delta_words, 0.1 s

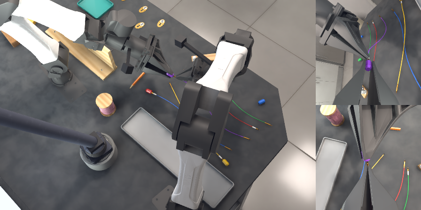R -28 948 568, -60 78 18, 30 1 95, 2. L -60 945 578, 85 43 -30, -51 81 -29, 11. Camera 1073, -8 89 45, 100 9 0

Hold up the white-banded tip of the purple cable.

R right 1 tipaway 0 close 2 L right 2 down 1 tipaway 0 close 2
